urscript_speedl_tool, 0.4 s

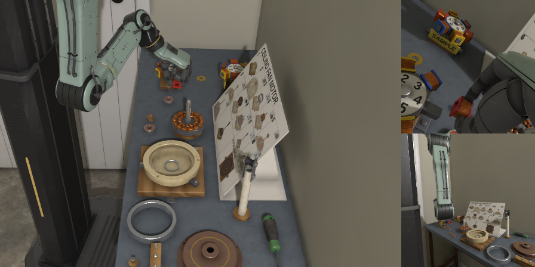R -34 947 1331, 1 100 0, 100 -1 -5, 11, tips 20 35 148, 21 77 150, 8 54 75, -14 52 68. Base. Camera 1019, 3 66 75, 100 -5 0

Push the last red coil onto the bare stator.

speedl(in_tool([0.021, -0.048, 0.003, 0.00, 0.00, -0.12]), a=5)
rq_move(255)
set_thumb([0.000, 0.000, 0.000])
set_index([0.000, 0.000, 0.000])
set_middle([0.000, 0.000, 0.000])
set_ring([0.000, 0.000, 0.000])
set_base([0.000, 0.000, 0.000])
